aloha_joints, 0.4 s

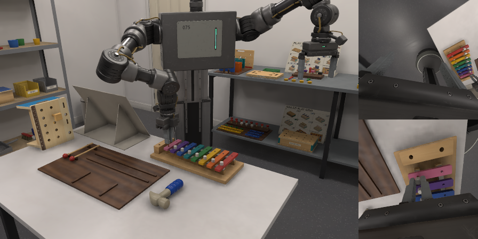R joints 78 24 -117 127 -70 -28 145, 330 -184 89, 0 0 -100, -72 70 0, 13. L joints 129 38 -130 97 -72 28 143, 536 354 401, 0 0 -100, 0 -100 0, 110. Torso joints 816. Base. Camera 1507 -284 643, -93 12 -36, 14 99 -3
[2.256, 0.656, -2.274, 1.697, -1.262, 0.492, 2.499, 1.00, 1.353, 0.422, -2.044, 2.212, -1.224, -0.491, 2.522, 0.12, 0.816, 0.000, 0.000, 0.000]

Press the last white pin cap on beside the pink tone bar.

[2.257, 0.655, -2.274, 1.698, -1.262, 0.492, 2.500, 1.00, 1.335, 0.426, -2.046, 2.188, -1.212, -0.501, 2.493, 0.00, 0.816, 0.000, 0.000, 0.000]
